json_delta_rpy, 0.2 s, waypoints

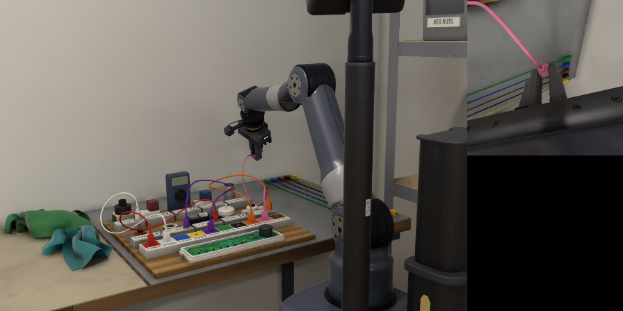R 665 -177 154, 36 -35 -87, 93 10 34, 13. Base. Camera -724 911 547, 79 -57 -22, -59 -81 -3

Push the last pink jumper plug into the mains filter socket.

{"arm": {"position": {"x": -12.8, "y": 16.4, "z": 21.6}, "rotation": {"roll": 10.6, "pitch": -0.8, "yaw": -7.7}, "grip": 0.00}}
